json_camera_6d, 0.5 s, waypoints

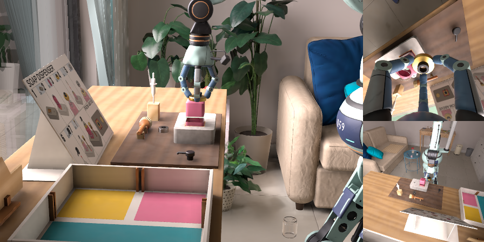R 48 -78 1649, -3 96 27, -90 9 -42, 45, tips 0 -31 146, 27 15 146, -26 15 146. Base. Camera 537, 1 -96 -27
{"arm": {"position": [0.048, -0.078, 1.649], "rotation": [0.432, 0.252, -0.866, -0.902, 0.092, -0.423], "gripper": 0.045, "thumb": [0.000, -0.031, 0.146], "index": [0.027, 0.015, 0.146], "middle": [-0.026, 0.015, 0.146]}, "base": [0.000, 0.000, 0.000]}

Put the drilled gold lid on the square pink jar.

{"arm": {"position": [0.044, -0.106, 1.713], "rotation": [0.363, 0.254, -0.897, -0.932, 0.078, -0.355], "gripper": 0.030, "thumb": [0.000, -0.021, 0.143], "index": [0.015, 0.007, 0.141], "middle": [-0.014, 0.008, 0.142]}, "base": [0.000, 0.000, 0.000]}
